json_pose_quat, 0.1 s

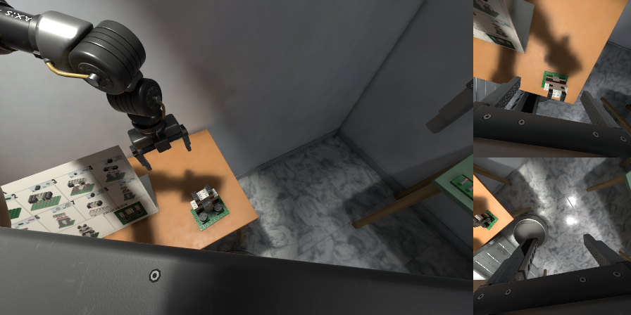R 371 -350 521, 0 0 -100, 18 -98 0, 110. L 398 232 296, 0 1 -100, 62 -78 0, 110. Camera 120 7 739, 55 6 -83, 10 -99 0
{"right": {"position": [0.371, -0.350, 0.521], "rotation": [0.000, 0.996, 0.089, 0.002], "gripper": 0.110}, "left": {"position": [0.398, 0.232, 0.296], "rotation": [0.002, -0.944, -0.331, -0.002], "gripper": 0.110}}

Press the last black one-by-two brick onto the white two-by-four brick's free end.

{"done": true}
